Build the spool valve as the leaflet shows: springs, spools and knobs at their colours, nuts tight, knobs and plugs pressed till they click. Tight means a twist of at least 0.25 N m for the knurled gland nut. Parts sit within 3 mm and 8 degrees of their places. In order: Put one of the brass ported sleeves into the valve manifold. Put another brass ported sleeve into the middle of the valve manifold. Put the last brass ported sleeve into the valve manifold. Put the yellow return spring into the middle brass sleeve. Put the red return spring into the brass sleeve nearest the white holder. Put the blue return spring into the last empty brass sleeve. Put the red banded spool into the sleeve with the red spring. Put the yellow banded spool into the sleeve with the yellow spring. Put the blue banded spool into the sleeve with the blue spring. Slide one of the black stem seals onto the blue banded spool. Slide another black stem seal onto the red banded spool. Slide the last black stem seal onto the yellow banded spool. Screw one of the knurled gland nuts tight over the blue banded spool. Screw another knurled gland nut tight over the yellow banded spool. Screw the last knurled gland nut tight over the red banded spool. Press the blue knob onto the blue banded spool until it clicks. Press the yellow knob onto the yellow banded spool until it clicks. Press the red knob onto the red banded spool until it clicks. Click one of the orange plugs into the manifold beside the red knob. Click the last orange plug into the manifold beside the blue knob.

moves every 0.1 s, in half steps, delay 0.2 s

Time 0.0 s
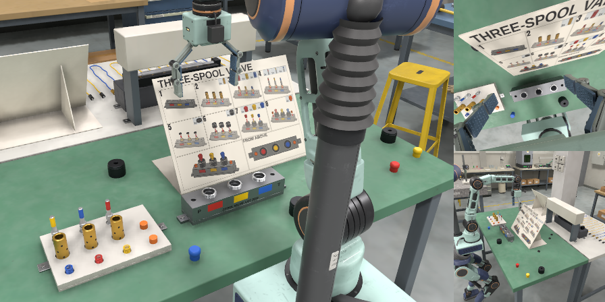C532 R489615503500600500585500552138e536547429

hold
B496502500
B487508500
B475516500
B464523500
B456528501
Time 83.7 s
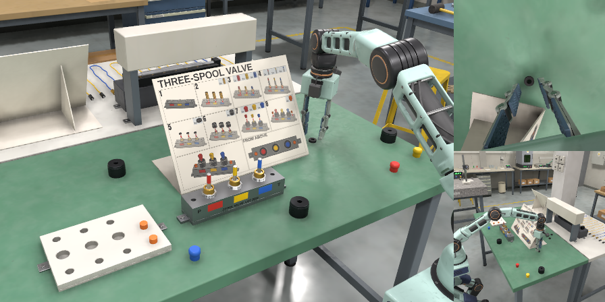C532 R569671561500600500587500452042e590586476

R503524505
R502518502
R500510500
R500506500
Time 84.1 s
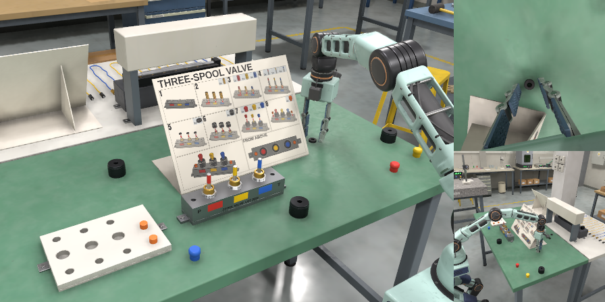C532 R570674562500600500587500452042e590588477

hold
hold
R500500500500500500478
hold
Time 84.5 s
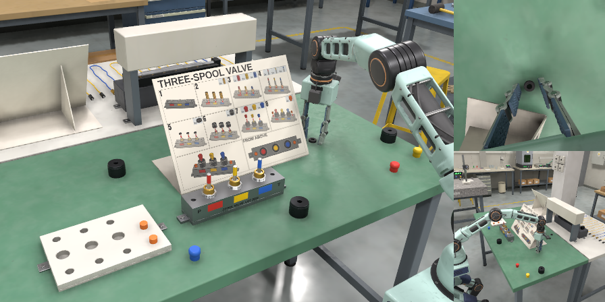C532 R570676562500600500587500452042e590588477

hold
hold
hold
hold
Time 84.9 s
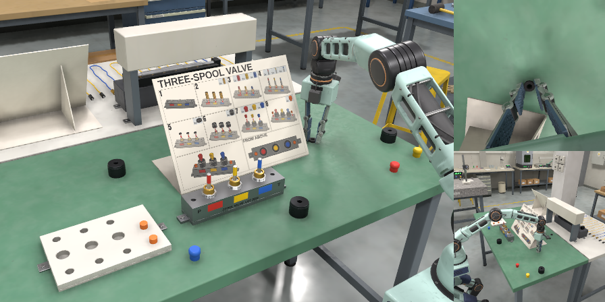C532 R570676562500600500587500452023e590588477

R500500500500500500496
hold
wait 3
R500480500
R498458498
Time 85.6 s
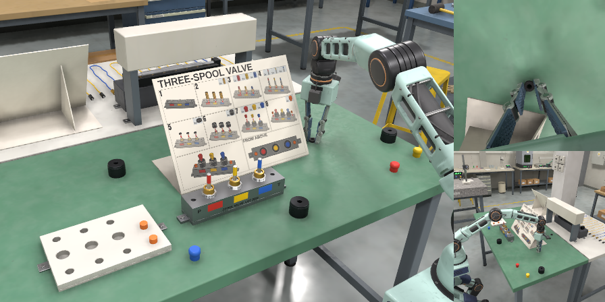C532 R570676562500600500587500452022e590588477

R496430491500498500500
R491410486498494500500
R486398478498492498500
R480402471498488500500
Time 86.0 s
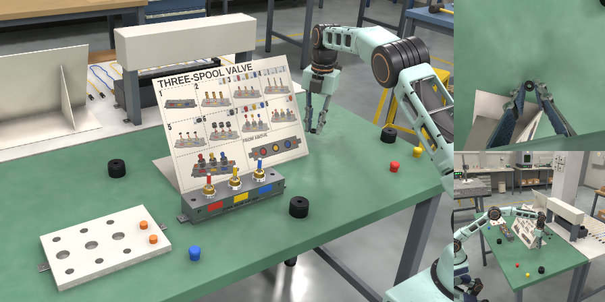C532 R569665560499600500588501453022e590585476

R473412457500482500500
R464428443500476500500
R453454426500470500500
R445478416498466500500
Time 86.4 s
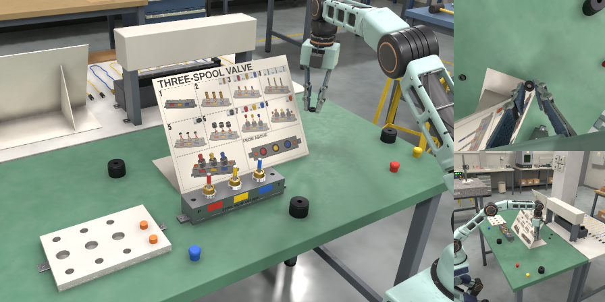C532 R564644553500600501593500463022e591578470

R443492409498464500500
R439496408498462500500
R441498407498462500500
R439498406498462500500
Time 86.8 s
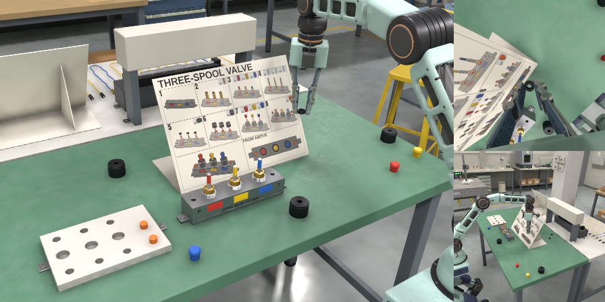C532 R552640534500600500599500488022e589566456

R441496409500462500500
R439496406500462500500
R439498406498462500500
R441498409498462500500
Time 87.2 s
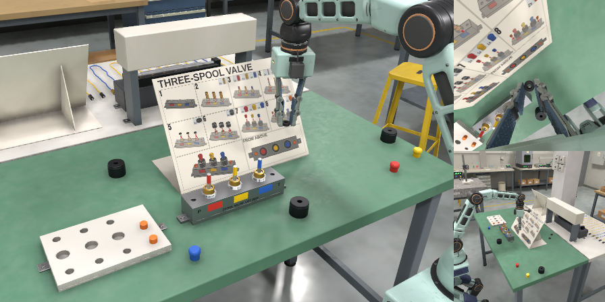C532 R539639514500600501598500517022e589558443

R444502414498464500500
R450508423500468502500
R465516445500478502500
R480518469498488500500
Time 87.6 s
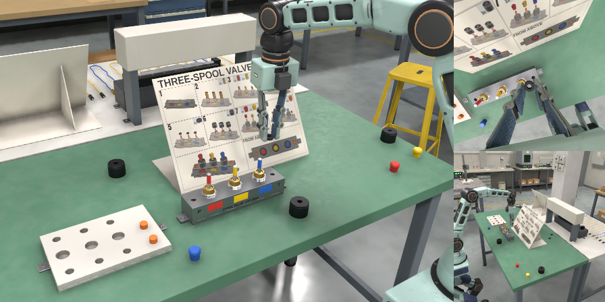C532 R526639495500600500590500544022e589555435

R492512488498494500500
hold
R500500500
hold
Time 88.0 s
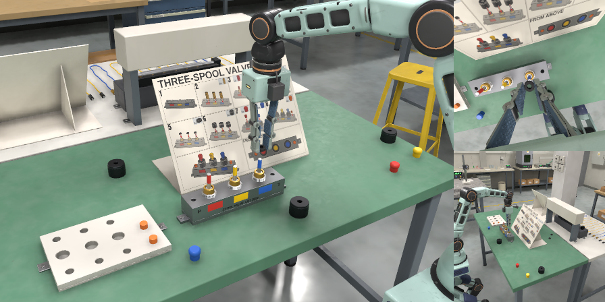C532 R523642489500600500586500552022e588554433

R500502500
R500514500500500502500
R500526502
R500530502498500502500
R500528502
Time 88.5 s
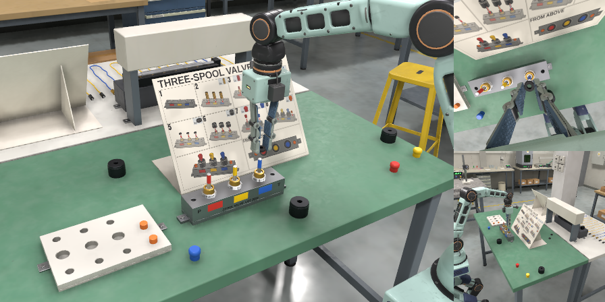C532 R523643489499600499586501551022e588554433

R500524502500500502500
R500522500
R500528500
R500538500
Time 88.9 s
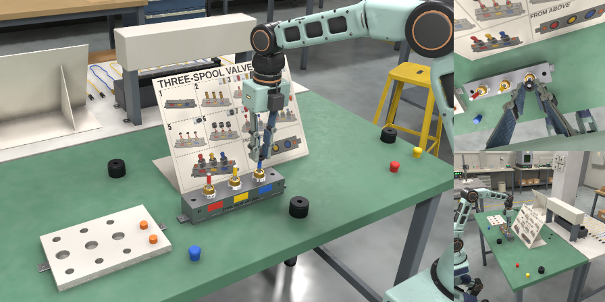C532 R523649489498600498586502552022e588555434

R500536500
R500524500
R500512500
hold
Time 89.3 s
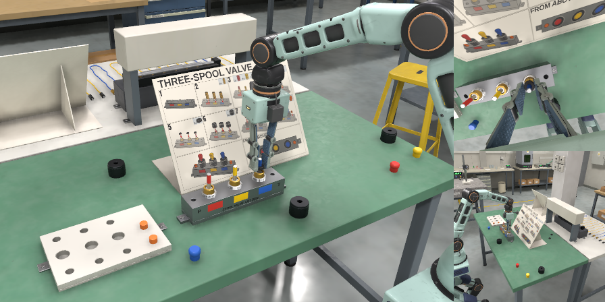C532 R523656489498600498586502552023e586556435

hold
R500500500500500500511
hold
hold
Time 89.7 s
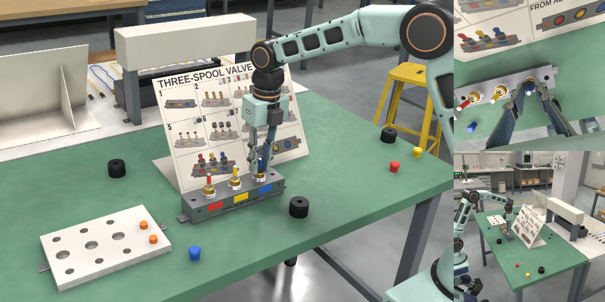C532 R523658489498600498586503552023e586556436

hold
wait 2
R500498500
R500490500e495490495
R500478500e495476495
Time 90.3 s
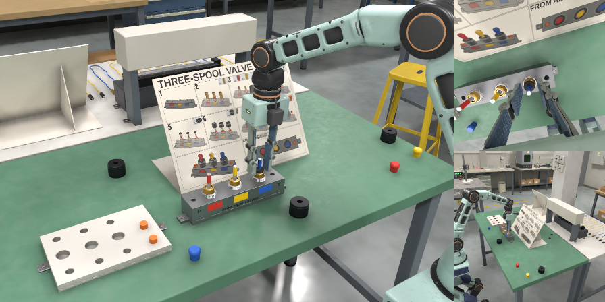C532 R523658489498600498586502552034e586556436

R500466500e498464498
R500458500e500460500
R500450500e502458498
R498448500e502458498
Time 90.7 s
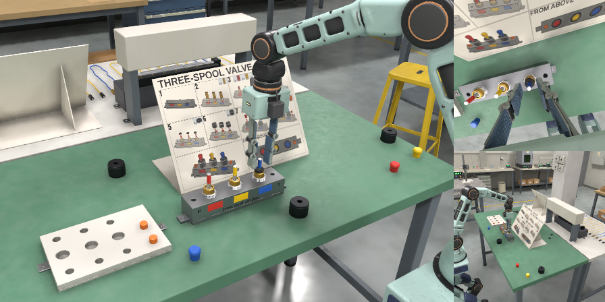C532 R523652489498600498586503552034e585552435

R500456500e500458500
R500462500e500458500
R500460500e500458500
R500458500e500458500
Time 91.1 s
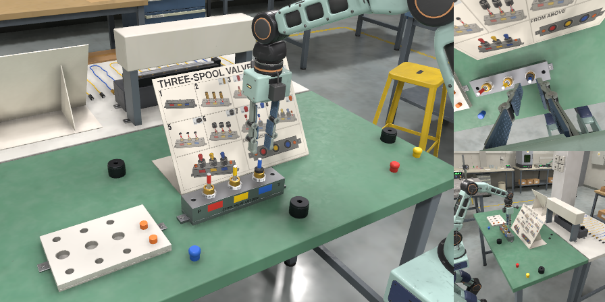C532 R523642489498600499586502552034e586542435

R500458500e500458500
R500458500e500458500
R500458500e500458500
R500458500e500458500
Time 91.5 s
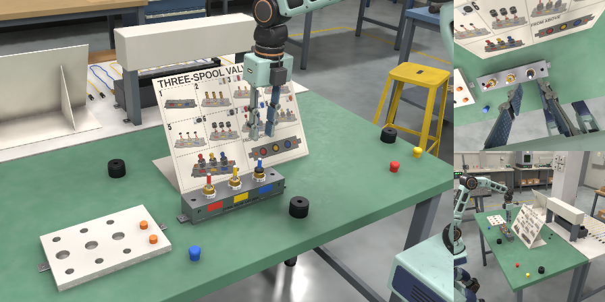C532 R522632489498600498586503552034e586533435

R500460500e500458500
R500460500e500458500
R500458500e500458500
R500456500e500458500
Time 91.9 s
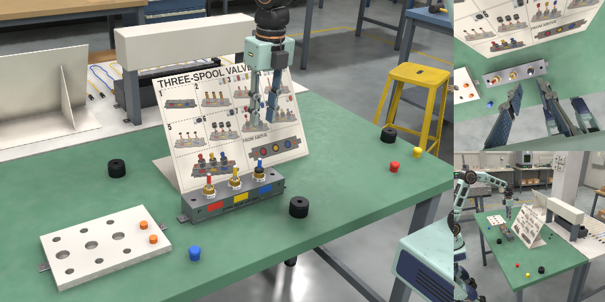C532 R523623489498600498586503552034e586524435

R500460500e500460500
R500464500e498460500
R500474500e498462502
R500486500e498476502
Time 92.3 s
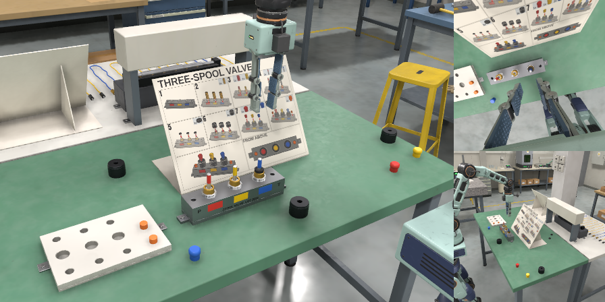C532 R522614489498600499586503552034e586515435

Re500492500
hold
hold
hold
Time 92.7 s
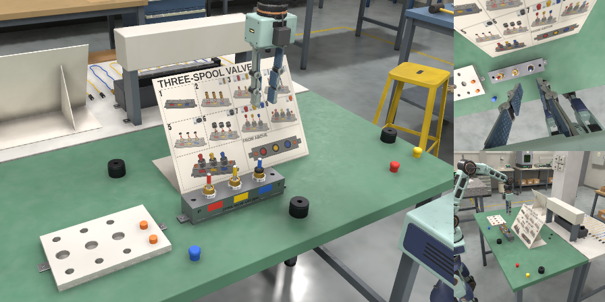C532 R523612489498600498586502552034e585510435

hold
R510512490500502500508
R523528479
R530534474500500500500
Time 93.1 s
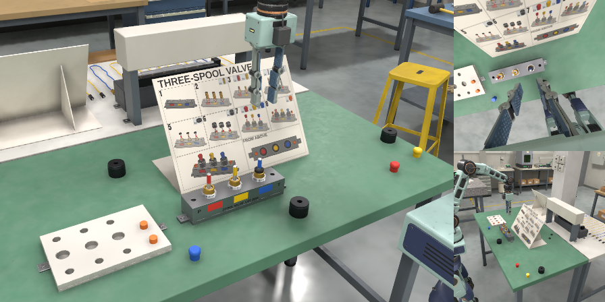C532 R523612489498600499586503551034e585510435

R528530478
R518518486
hold
R500500500
